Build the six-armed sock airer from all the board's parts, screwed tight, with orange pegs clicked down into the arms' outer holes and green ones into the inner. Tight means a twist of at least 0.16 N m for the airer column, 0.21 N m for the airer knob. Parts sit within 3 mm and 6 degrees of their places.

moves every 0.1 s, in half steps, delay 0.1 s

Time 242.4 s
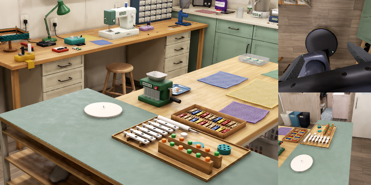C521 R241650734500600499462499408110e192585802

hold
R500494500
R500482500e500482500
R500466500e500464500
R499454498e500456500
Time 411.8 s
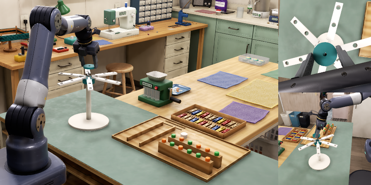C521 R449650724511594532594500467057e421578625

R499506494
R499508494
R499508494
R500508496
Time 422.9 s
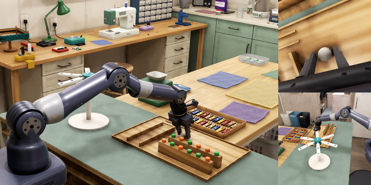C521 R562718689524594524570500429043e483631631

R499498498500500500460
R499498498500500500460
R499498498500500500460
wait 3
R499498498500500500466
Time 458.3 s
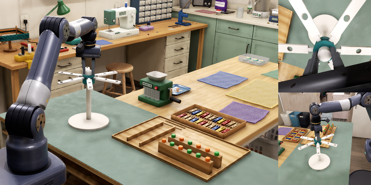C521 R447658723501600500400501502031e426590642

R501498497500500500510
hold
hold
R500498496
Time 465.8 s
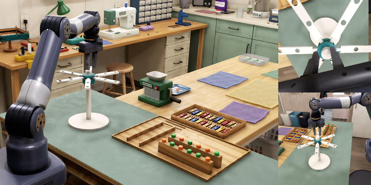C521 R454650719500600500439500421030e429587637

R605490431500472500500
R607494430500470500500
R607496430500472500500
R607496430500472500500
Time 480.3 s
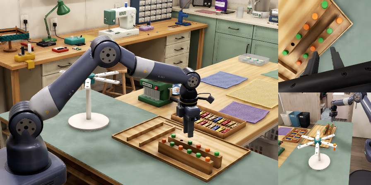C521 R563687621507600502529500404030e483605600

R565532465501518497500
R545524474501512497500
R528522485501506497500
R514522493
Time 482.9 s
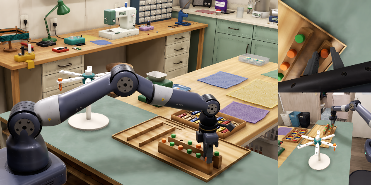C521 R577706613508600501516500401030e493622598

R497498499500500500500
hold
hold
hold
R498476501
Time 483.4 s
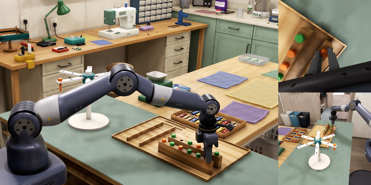C521 R577706613509600501516500401018e493622597

R498450501
R497414499
R495390498500496500500
R485372496500490500500
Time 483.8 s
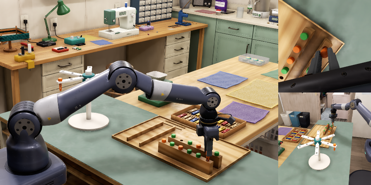C521 R577696613509600501516500401018e491618597

R475370494500486500500
R468368493499482503500
R463372495499478503500
R449378508498476501500
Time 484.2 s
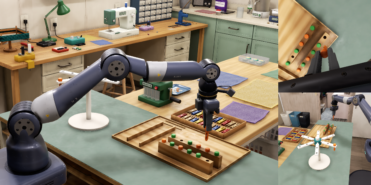C521 R573669612508600502526500403018e485607596

R434388524500474500500
R417412543501472502500
R404438560499472503500
R398462574498474501500
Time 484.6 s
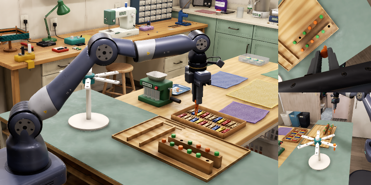C521 R559645617507600504544500410018e473593597

R396480580500476500500
R395492582501478502500
R396498584501478502500
R396500584501478502500
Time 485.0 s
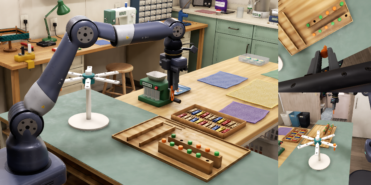C521 R537640634506600504560499420018e455580601

R394500585501478502500
R398500583501478502500
R397502586500478500500
R396500584500478500500
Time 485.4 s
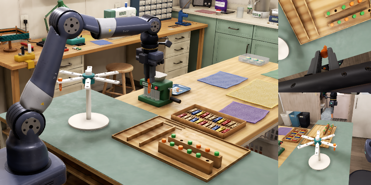C521 R515640653505600505572500431018e442575604

R396500584501478502500
R398500583501478502500
R398500583501478502500
R398500583503478501500
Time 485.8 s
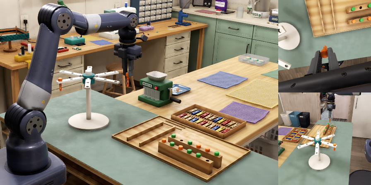C521 R493641672504600505583499444018e433573607

R396502584503478501500
R396502584501478502500
R399500582501478502500
R398500585503478501500
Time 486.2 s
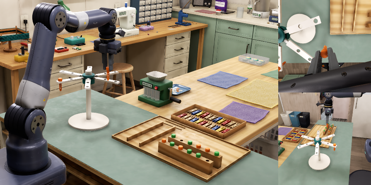C521 R470641690503600506591500458018e428574614

R398500583502478499500
R399502582500478500500
R399502582501478502500
R398502583503478501500
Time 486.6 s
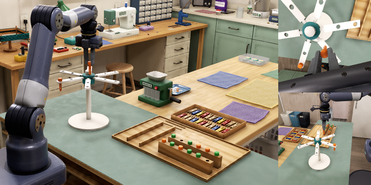C521 R448641709503600507597499474018e423578625

R399500582503478501500
R404500578503478501500
R414502571503480501490
R431504555502486499500
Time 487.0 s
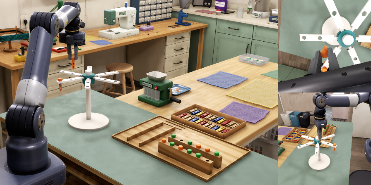C521 R427642728501600508600500490018e417586639

R453506535502490499500
R471510522
R485514511501496502500
R495510503
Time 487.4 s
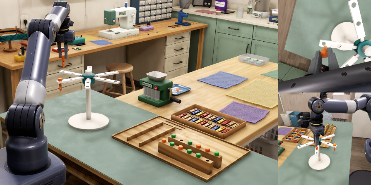C521 R415644738501600509600499499017e412595649

hold
hold
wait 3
R504498494
hold
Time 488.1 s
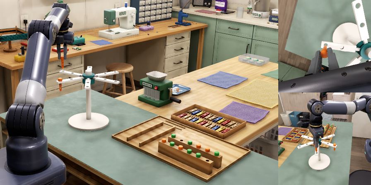C521 R414645738500600509600500500017e412595649

hold
hold
R501504497
R501510497
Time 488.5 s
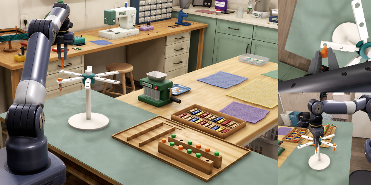C521 R415645738500600509600500500017e412594648

R502516495
R500518496
R501522497
R501528497
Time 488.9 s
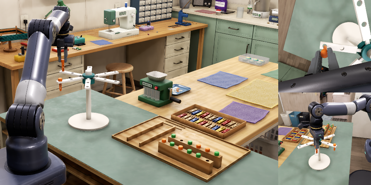C521 R415649738500600509600500500017e412594648

R501532497
R501528497
R501528497
R500528496
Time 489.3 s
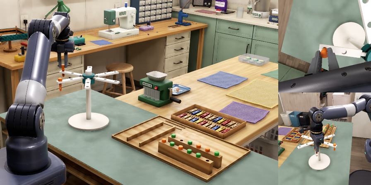C521 R415656738500600509600500500017e412594648

R501528497
R501526497
R501526497
R502528495
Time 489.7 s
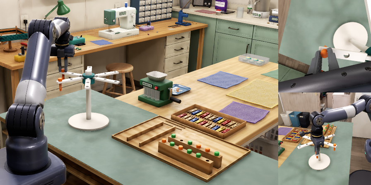C521 R415662738500600510600500500017e412594648

R502528495
R503526496
R503506496
R503488496
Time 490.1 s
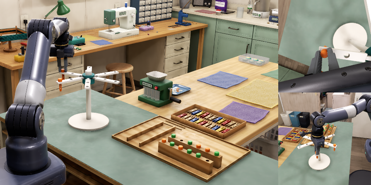C521 R414661738501599510600499500017e412594648

R503486496
hold
hold
hold
R500494496502500499513
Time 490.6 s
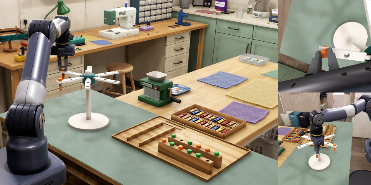C521 R415660738499600509600501500017e413594648

hold
hold
R501498497499500498500
R501490497
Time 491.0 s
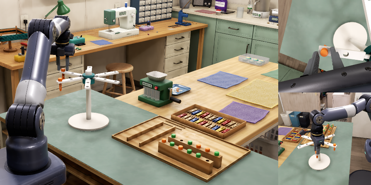C521 R415659738500600509600500500030e412594648

R501472497
R517460485500504500500
R546460467501510497500
R576466449503516496500
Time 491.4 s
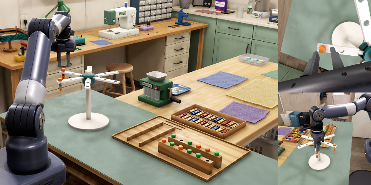C521 R417654736501600509600500498030e413593647

R596470435502520495500
R604474429502522495500
R607478428502522495500
R606484429504522494500
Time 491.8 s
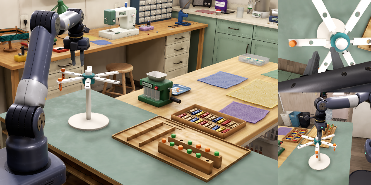C521 R438648722506599511598496483030e419583635

R607494428504522494500
R607504428504522494500
R606514429504524494500
R606522429504524494500
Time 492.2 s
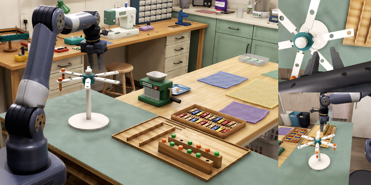C521 R461648707512599512594493466030e425577623

R603530432504522494500
R601538433505522496500
R601542433506522495500
R601544433506522493500
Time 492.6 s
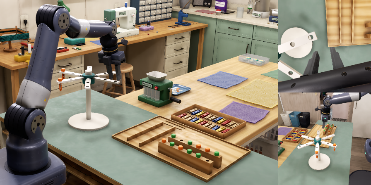C521 R484655693517598513586492450030e430575616

R599544434506520493500
R597544435506520495500
R598544432506522495500
R599544434506522495500
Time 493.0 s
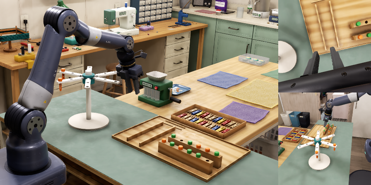C521 R508666676524596515576491435030e440577613

R599544434506522495500
R601546433508522494500
R599544434508522494500
R597544435509520496500
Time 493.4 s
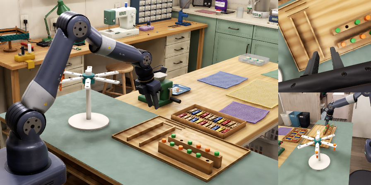C521 R527675664529595516566493425030e448580611

R599546434509520496500
R599544434508522494500
R596542435508522494500
R589540441509518496500
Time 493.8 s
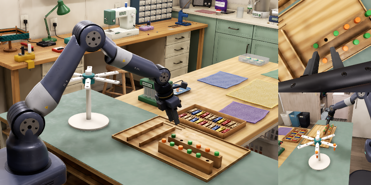C521 R549685650534593517553496415030e462587609

R581538447507516497500
R563532460505514497500
R545524473505510496500
R530520484
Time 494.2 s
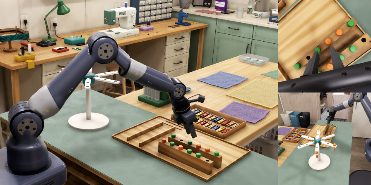C521 R565693639537591517543500410030e474596605

R518520492502502499500
R511516499
hold
hold
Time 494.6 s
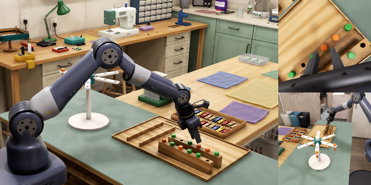C521 R569697638538591518541500409030e478600605

hold
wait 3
R496498502
hold
hold
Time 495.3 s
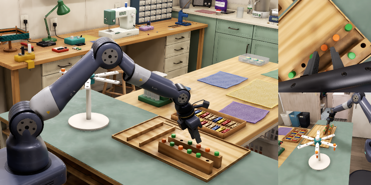C521 R569697638539591518541500409030e478600605

hold
R503508501
R508520503
R510526507
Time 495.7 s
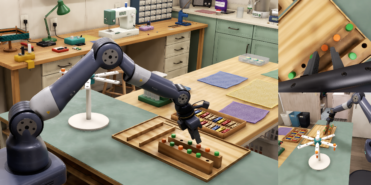C521 R569698639539591518541500409030e478601605

R510526507
R509522505
R505518502
R502508499
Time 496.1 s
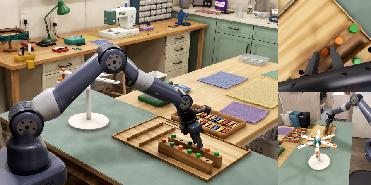C521 R572704640539591518541500409030e481605607

hold
R499498498
R497498499500502500483
hold
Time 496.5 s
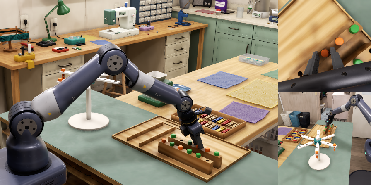C521 R572705640539591518541500409027e482606607

hold
hold
hold
hold
R499478498
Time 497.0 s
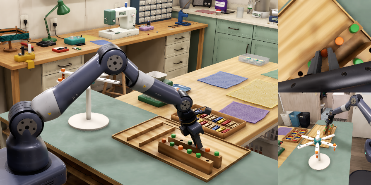C521 R572705640539591517541500409018e482606607

R499452498
R496422502500498500500
R491404509
R469402532498492501500
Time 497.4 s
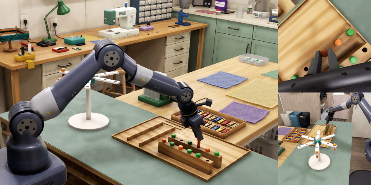C521 R571690641539591518541500409018e477600606

R443418558498484501500
R426432579499480503500
R419440586497478504500
R415444588497478504500
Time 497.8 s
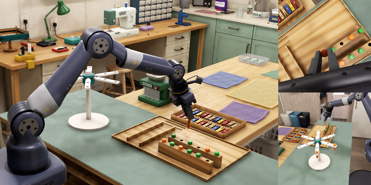C521 R559676654535591521552500414018e469592608

R417444587499478503500
R416442590501476502500
R417444587501476502500
R415442588501478502500
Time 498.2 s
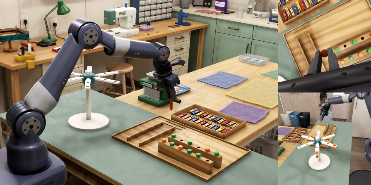C521 R541664674530592525566499424018e458586613

R416442590499478503500
R414442591501476502500
R415446588501476502500
R414448591502476499500
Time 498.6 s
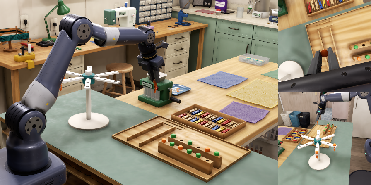C521 R523652694524592530578500437018e450583618

R414452591502478499500
R413458593503476501500
R410466595503476501500
R410478595502476499500
